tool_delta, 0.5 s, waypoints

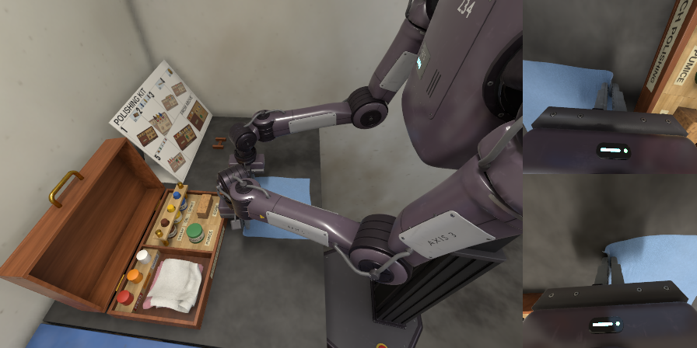R -73 675 573, 3 100 0, 100 -3 -6, 5. L -85 675 406, 3 100 0, -100 3 5, 8. Base. Camera 1508, -4 74 67, 100 5 0

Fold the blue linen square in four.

R500506502500500500497 L500494503501500500494 B500500500
